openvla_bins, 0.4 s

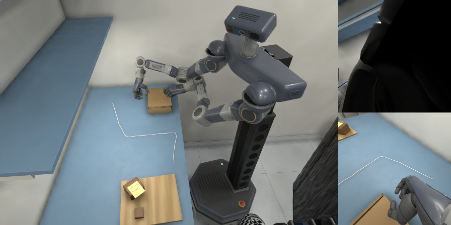R -164 -101 1475, 52 73 44, -80 60 -5, 10, tips 18 29 106, 18 65 108, 6 43 74, -10 40 66, -22 39 59. L -8 -121 1486, -50 47 73, 86 15 49, 10, tips 17 -29 106, 18 -64 108, 7 -43 75, -10 -40 66, -21 -39 59. Base. Camera 1026, -3 -74 -67

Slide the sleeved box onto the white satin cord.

151 88 162 129 174 129 26 128 128 128 128 128 128 128 128 128 128 128 128 128 128 128 123 107 146 133 119 141 26 128 128 128 128 128 128 128 128 128 128 128 128 128 128 128 128 128 128
